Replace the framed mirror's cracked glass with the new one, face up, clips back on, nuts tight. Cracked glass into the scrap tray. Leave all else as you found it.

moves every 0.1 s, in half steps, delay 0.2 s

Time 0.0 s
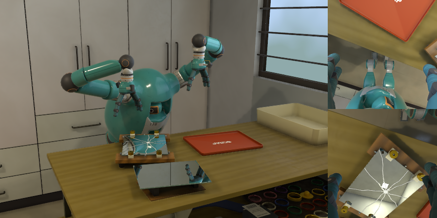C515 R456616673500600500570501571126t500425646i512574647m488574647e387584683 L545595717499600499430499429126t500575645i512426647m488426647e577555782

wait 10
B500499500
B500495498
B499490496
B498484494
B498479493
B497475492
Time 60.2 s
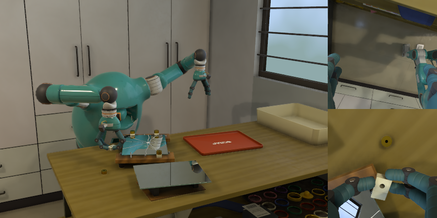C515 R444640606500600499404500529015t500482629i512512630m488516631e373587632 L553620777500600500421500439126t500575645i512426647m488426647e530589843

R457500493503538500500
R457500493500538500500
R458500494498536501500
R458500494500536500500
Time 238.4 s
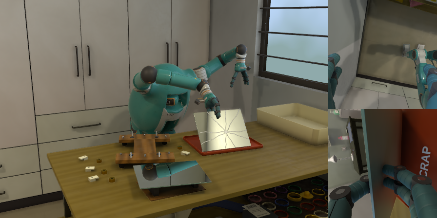C515 R569628686527551418484586548002t500490645i512508647m488508647e482581719 L630620860500600500420500440126t500575645i512426647m488426647e608588926

Rt500497500i500504500m500504500
Ri500503499m500503499
Ri500502499m500503499
R500502497i500501499
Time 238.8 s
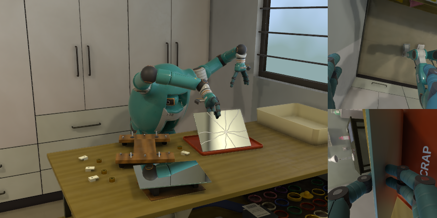C515 R569627687528550418484586548010t500486645i512513647m488513647e482580719 L630620860500600500420500440126t500575645i512426647m488426647e608588926

hold
Rm500499500
Ri500499500
Ri500498500m500498500
hold
R499498498501500502500t500496500i500502500m500502500
R500488497512500505500i500503500m500503500
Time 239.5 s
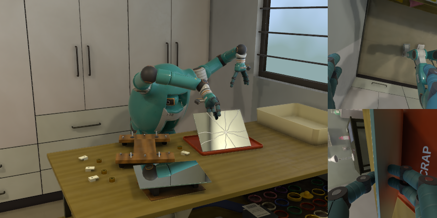C515 R569627687528550418484586548013t500485645i512516646m488516646e482581719 L630620860500600500420500440126t500575645i512426647m488426647e608588926

R500478497526500509500t500495500i500504500m500504500
R500474497535500510500t500491500i500509500m500510500
R500482503535500510500i500509499m500509499
R496502511528500508500i500507499m500508499
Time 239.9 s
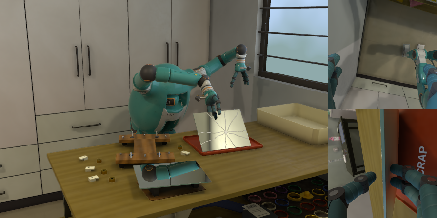C515 R569625686525562425480579558023t500481645i512521647m488521647e481579719 L630620860500600500420500440126t500575645i512426647m488426647e608588926

R496524520519500507500i500503499
R494534521515500505500
R494536521515500505500t500493500i500504499m500505499e502504499
R494538518515500505500m500504500
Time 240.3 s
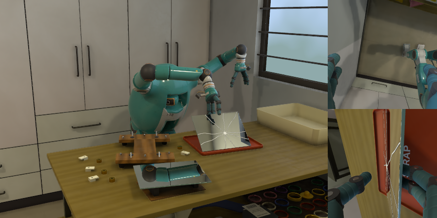C515 R568627689521576438476565572040t500474645i512531646m488531646e481578720 L630620860500600500420500440126t500575645i512426647m488426647e608588926

R495538515515500505500
R495540512517500504500t500498500i500499500
R497538508517500504500i500497500m500498500
R497542505515500505500i500496500m500496500
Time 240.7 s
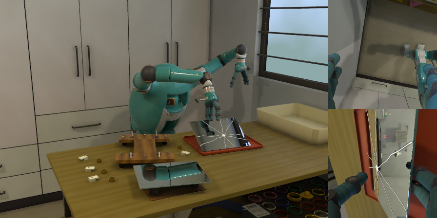C515 R566635694518583447473556579052t500467646i512537646m488536646e482580719 L630620860500600500420500440126t500575645i512426647m488426647e608588926

R498542504515500505500t500496500i500499500m500499500
R498544501517500507500
R502542499517500507500i500499501
R502540499515500505500
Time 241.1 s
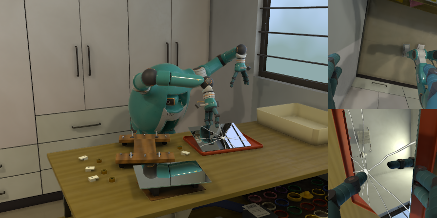C515 R566644695514589457471545585053t500466646i512536646m488536646e483584718 L630620860500600500420500440126t500575645i512426647m488426647e608588926

R500536497514500504500
R500522497i500497500
Rm500498500
Ri500496500
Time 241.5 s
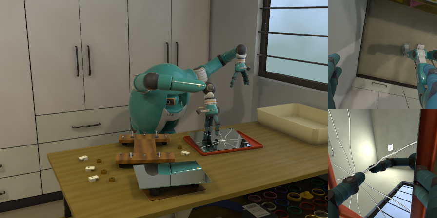C515 R566653695511594467470535589056t500464645i512537647m488537646e485589717 L630620860500600500420500440126t500575645i512426647m488426647e608588926

hold
Ri500496499m500498500
R497500505m500498500e498492501
R495500512
R495498515
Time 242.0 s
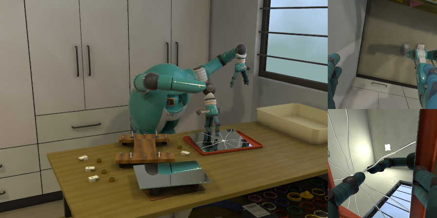C515 R566653695511594467470535589055t500464645i512536647m488536646e485589717 L630620860500600500420500440126t500575645i512426647m488426647e608588926

R495498515
R495498515
R495498515
R495498515i500499500
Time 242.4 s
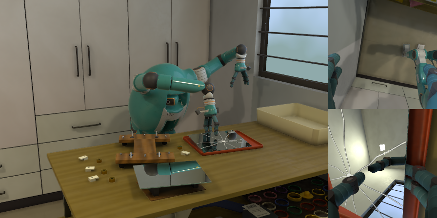C515 R565653698511594467470535589054t500464645i512535646m488535647e484588717 L630620860500600500420500440126t500575645i512426647m488426647e608588926

R496494514
R500478506
R503458495i500501500m500501500
R504438486
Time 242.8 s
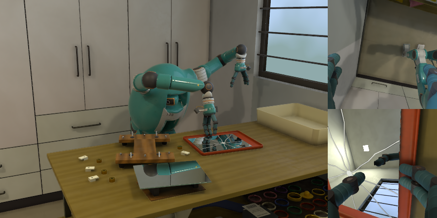C515 R564652701511594467470535589054t500464645i512534646m488535646e483588717 L630620860500600500420500440126t500575645i512426647m488426647e608588926

R505430485
R505432485502500499500e501470510
R505444488
R501468492
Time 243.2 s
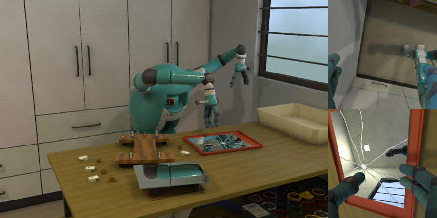C515 R565639698511594467470535589054t500464645i512535646m488535646e483583718 L630620860500600500420500440126t500575645i512426647m488426647e608588926

hold
hold
hold
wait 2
R502502499
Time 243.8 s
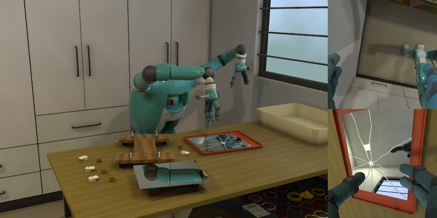C515 R565633697511594468470534589054t500464645i512535646m488535646e484580719 L630620860500600500420500440126t500575645i512426647m488426647e608589926

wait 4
B500499500
B499497501
B499496502
B499494502
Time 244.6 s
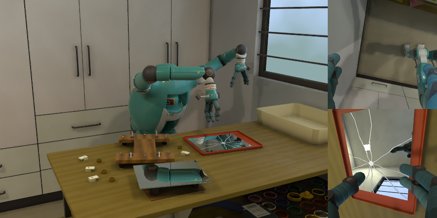C515 R565633697511594468470534589054t500464645i512535646m488535646e484580719 L630620860500600500420500440126t500575645i512426647m488426647e608589926

B498493502
B498492503
B498491503
B497489503
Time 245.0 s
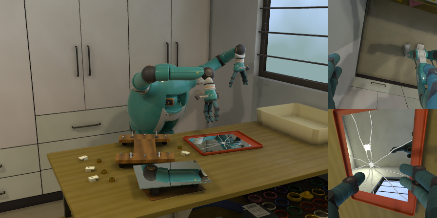C515 R564633696512594468469534589054t500464645i512535646m488535646e482580718 L628620860500600500420500440126t500575645i512426647m488426647e605589926

B497488504
B497487505
B496486505
B496484506
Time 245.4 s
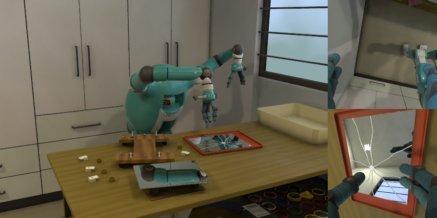C515 R561633695512594468468534588054t500464645i512535646m488535646e479580716 L623620860500600500421500439126t500575645i512426647m488426647e600589925

B496483506
B495481506
B495480506
B495479507
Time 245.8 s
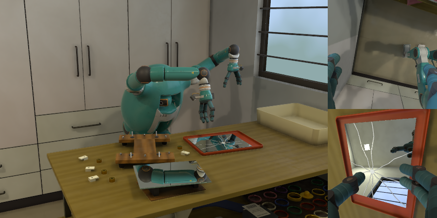C515 R557633694513594468467534588054t500464645i512535646m488535646e475580713 L616620859500600500422500438126t500575645i512426647m488426647e593589924

B495479508
B494477509
B494476509
B493475508
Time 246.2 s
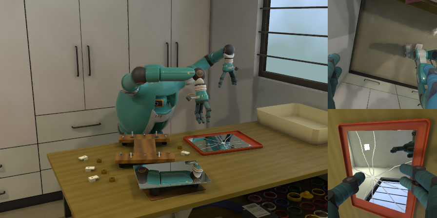C515 R552633691513594468465534587054t500464645i512535646m488535646e469580709 L608620858500600500423500436126t500575645i512426647m488426647e583589922

B493473509
B493472509
B493472510
B493471510
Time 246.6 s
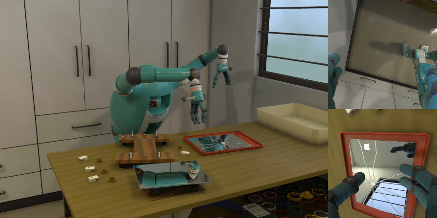C515 R546633688514594469463534586054t500464645i512535646m488535646e463580704 L597620857500600500425500434126t500575645i512426647m488426647e570589920

B493470511
B492468511
B492467511
B492467511
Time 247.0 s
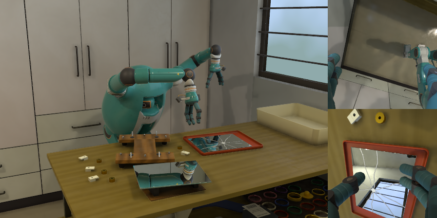C515 R539633685515594469460534585054t500464645i512535646m488535646e455580698 L585620855500600500427500432126t500575645i512426647m488426647e556589917

B492466512
B491466512
B491464512
B491463513
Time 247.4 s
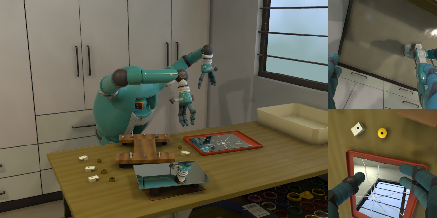C515 R531633681516594470457534584054t500464645i512535646m488535646e447580691 L571620852500600500429500429126t500575645i512426647m488426647e540589914

B491463513
B491463513
B491463513
B490461513
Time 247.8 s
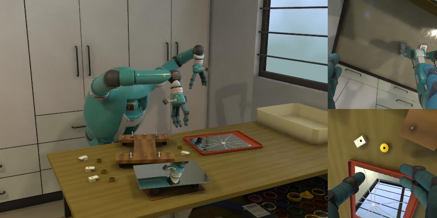C515 R522633676517594470454534582054t500464645i512535646m488535646e438580683 L556620848500600500432500427126t500575645i512426647m488426647e522589909

B490461513
B490461514
B491460514
B490459514
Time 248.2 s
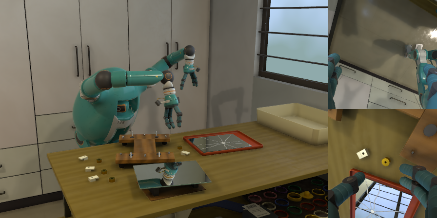C515 R513633670518594471451534580054t500464645i512535646m488535646e429580674 L540620844500600500435500424126t500575645i512426647m488426647e504589903

B490459514
B490459514
B490459514
B490458515
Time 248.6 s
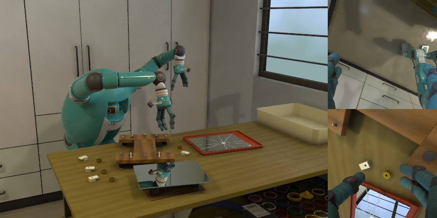C515 R504633664520594472448534578054t500464645i512535646m488535646e420580664 L524620838500600500438500421126t500575645i512426647m488426647e485589896

B490458515
B490458514
B489458514
B489458515
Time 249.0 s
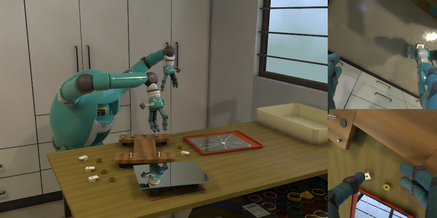C515 R495633657521594473444534576054t500464645i512535646m488535646e411580654 L507620832500600500442500419126t500575645i512426647m488426647e466589888

B490458515
B490458515
B490458514
B490459514
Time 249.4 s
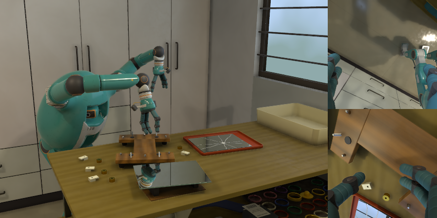C515 R486633650522594473441534573054t500464645i512535646m488535646e402580643 L490620825500600500445500416126t500575645i512426647m488426647e447589879

B490459514
B490459514
B490459514
B490459514
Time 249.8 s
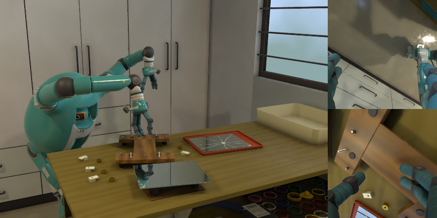C515 R478633642523594475438534570054t500464645i512535646m488535646e394580631 L474620818500600500449500414126t500575645i512426647m488426647e429589870

B490460514
B490460514
B490460514
B491461513
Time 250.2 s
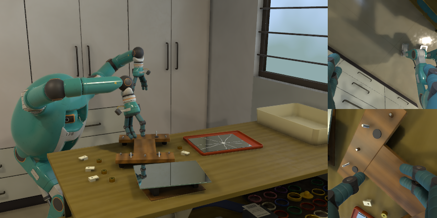C515 R470633634524594476435534568054t500464645i512535646m488535646e387580620 L459620809500600500453500412126t500575645i512426647m488426647e411589860

B491462513
B491462513
B491463513
B491464513
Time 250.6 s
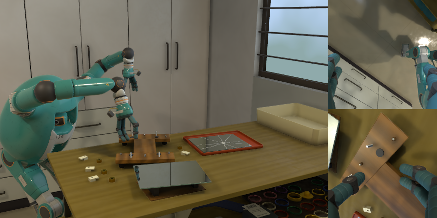C515 R463633626525594477432534565054t500464645i512535646m488535646e380580608 L445620801500600500456500410126t500575645i512426647m488426647e395589849

B491464513
B491464512
B491465512
B492467511
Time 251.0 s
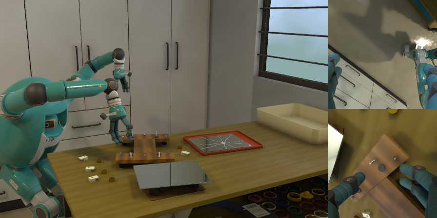C515 R456633619526594477430534562054t500464645i512535646m488535646e374580598 L431620793500600500460500408126t500575645i512426647m488426647e380589839

B492468511
B492468511
B492469511
B493470511
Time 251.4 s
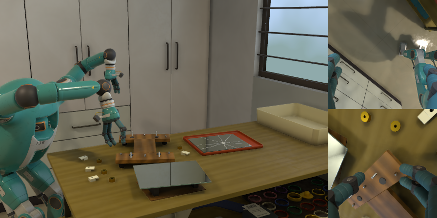C515 R450633611527594478428534560054t500464645i512535646m488535646e369580588 L419620784500600500463500407126t500575645i512426647m488426647e366589829

B493471510
B493472510
B493473509
B493474509
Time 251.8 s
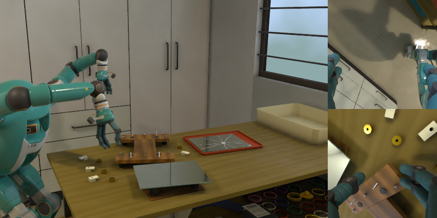C515 R445633605527594479426534558054t500464645i512535646m488535646e365580578 L409620777500600500466500406126t500575645i512426647m488426647e355589819

B494475509
B494476508
B494477508
B494478507
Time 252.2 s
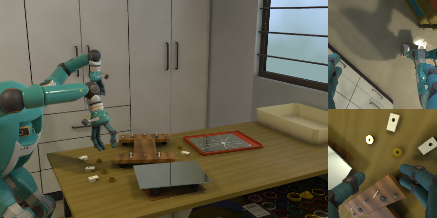C515 R441633599528594480424534555054t500464645i512535646m488535646e362580570 L400620770500600500469500405126t500575645i512426647m488426647e344589811

B495479507
B496481507
B496482507
B496483506
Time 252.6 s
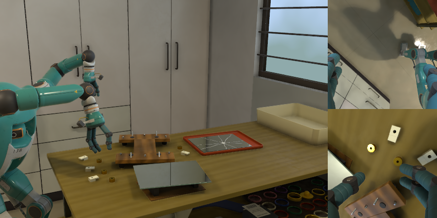C515 R438633594528594481423534554054t500464645i512535646m488535646e359580563 L393620764500600500471500404126t500575645i512426647m488426647e336589804

B496485505
B496486504
B496487504
B497488504
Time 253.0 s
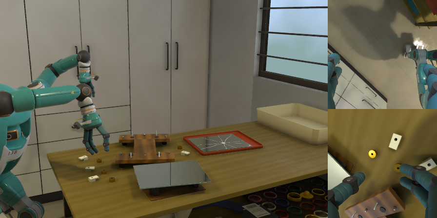C515 R435633590529594481422534552054t500464645i512535646m488535646e357580558 L387620759500600500473500404126t500575645i512426647m488426647e330589798

B498490504
B498491503
B498492503
B498494502
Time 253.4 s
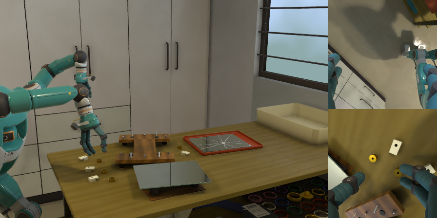C515 R434633587529594482421534551054t500464645i512535646m488535646e356580554 L384620755500600500474500403126t500575645i512426647m488426647e326589794

B499495502
B499496501
hold
hold
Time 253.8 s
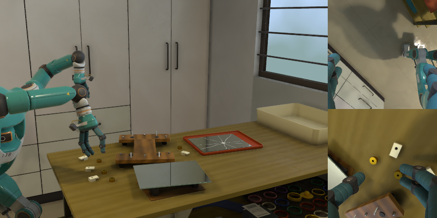C515 R433633585529594482421534551054t500464645i512535646m488535646e355580552 L381620753500600500474500403126t500575645i512426647m488426647e324589791

B500499501
B501496502
B503494504
B504491505
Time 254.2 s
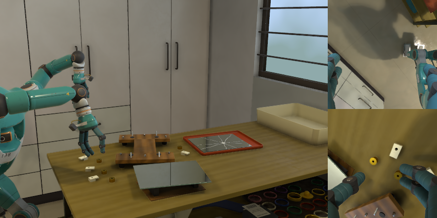C515 R433633585529594482421534551054t500464645i512535646m488535646e355580552 L381620753500600500475500403126t500575645i512426647m488426647e323589791

B504488506
B505486507
B506484509
B508482510
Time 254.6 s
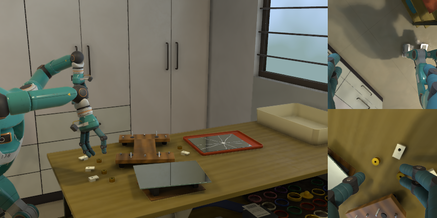C515 R434633583529594482420534550054t500464645i512535646m488535646e357580549 L380620751500600500476500403126t500575645i512426647m488426647e322589788

B509479511
B509477513
B510475514
B511473515
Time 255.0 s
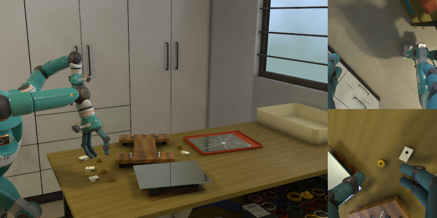C515 R438633579530594483419534547054t500464645i512535646m488535646e361580543 L379620745500600500479500402126t500575645i512426647m488426647e319589780

B512471515
B512469517
B513468518
B514466519
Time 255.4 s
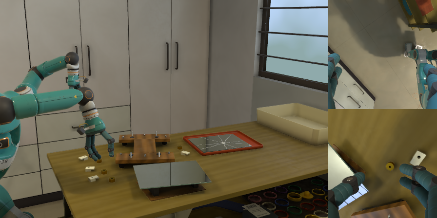C515 R443633574531594484417534544054t500464645i512535646m488535646e368580534 L377620737500600500483500401126t500575645i512426647m488426647e316589769

B514465518
B515464519
B515463520
B515462521
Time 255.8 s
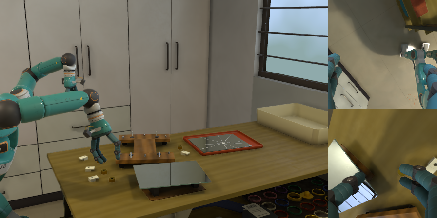C515 R449633567531594486415534539054t500464645i512535646m488535646e377580523 L374620726500600500489500401126t500575645i512426647m488426647e312589755

B516461522
B516461522
B516460521
B517460521
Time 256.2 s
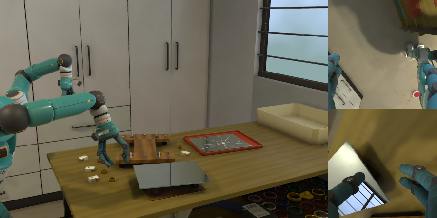C515 R457633560532594488412534534054t500464645i512535646m488535646e388580511 L372620714500600500495500400126t500575645i512426647m488426647e308589739

B517460522
B517460522
B516460522
B516461522
